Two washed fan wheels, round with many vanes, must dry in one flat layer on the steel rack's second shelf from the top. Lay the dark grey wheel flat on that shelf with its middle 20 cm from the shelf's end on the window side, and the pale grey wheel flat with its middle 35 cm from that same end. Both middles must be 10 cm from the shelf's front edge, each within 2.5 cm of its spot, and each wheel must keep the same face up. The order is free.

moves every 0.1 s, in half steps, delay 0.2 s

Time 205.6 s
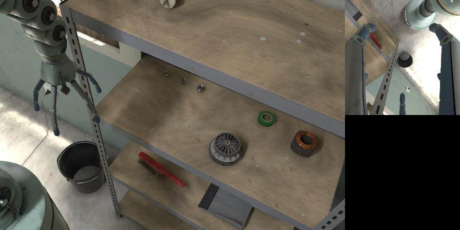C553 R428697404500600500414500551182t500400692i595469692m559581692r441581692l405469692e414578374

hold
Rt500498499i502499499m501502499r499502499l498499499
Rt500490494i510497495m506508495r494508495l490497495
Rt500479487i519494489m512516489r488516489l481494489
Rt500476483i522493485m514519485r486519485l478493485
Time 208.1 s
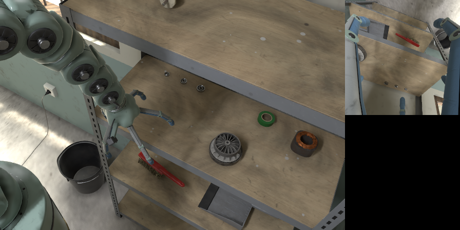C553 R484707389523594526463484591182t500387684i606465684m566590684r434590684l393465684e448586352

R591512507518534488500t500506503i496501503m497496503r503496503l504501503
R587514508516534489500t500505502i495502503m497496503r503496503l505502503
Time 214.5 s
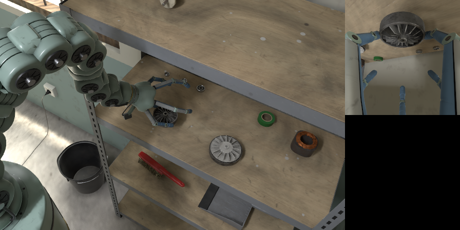C553 R504723435568561540513436576140t500418692i576475691m543559692r457559692l430477692e448625391

R461538521
R482534512t500503500i494502501
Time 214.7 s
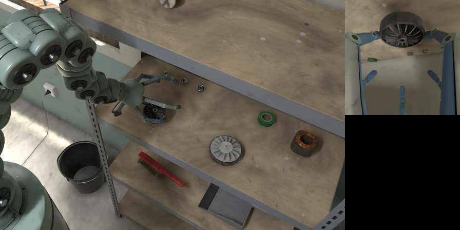C553 R497725439568561541512436576140t500418692i576475691m543559692r457559692l430477692e446626392

R494522503t500501500i498501500
R500510500t500499500i501500500l499500500
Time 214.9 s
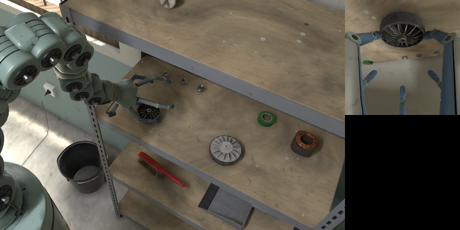C553 R492730441567561542510436576140t500418692i576475691m543559692r457559692l430477692e443632395

R500504500i502500500m501501500r499501500l498499500
Rt500498500i502499500m502502500r498502500l497499500
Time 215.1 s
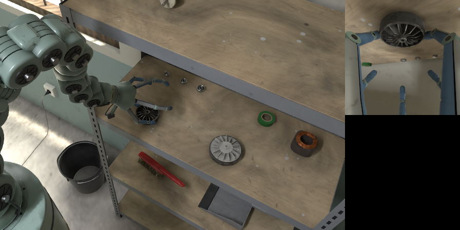C553 R492732442567561543510436576140t500417691i577475691m543559692r457559692l430477692e443633396

Rt500498500i502499500m502503500r498503500l497499500
Rt500495500i505498500m505507500r495507500l493498500
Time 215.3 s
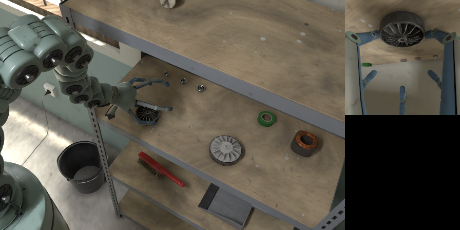C553 R492732442567561543510436576141t500416691i578475691m543559692r457559692l429477692e443633396

Rt500492500i510497500m508511500r492511500l488496500
Rt500501500i502499500m503504499r497504499l496499499
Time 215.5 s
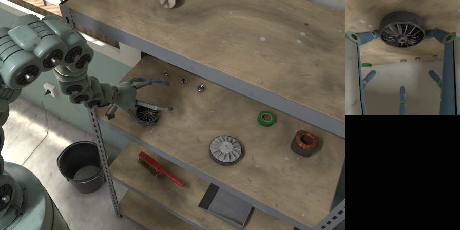C553 R492732442567561543510436576149t500413691i581474691m546563692r454563693l425476692e443633396

Rt500498500i503499500m503505499r497505499l495498499
Rt500496499i505498500m503505499r497505499l495498499
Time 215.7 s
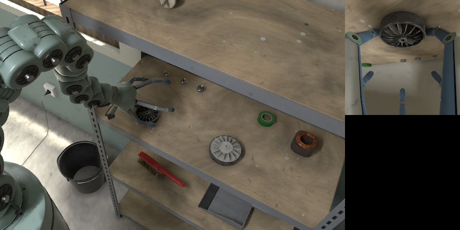C553 R492732442567561543510436576161t500411692i586472691m550569692r450569692l418473692e443633396

Rt500496500i505498500
Rt500497500m502503500l497499500
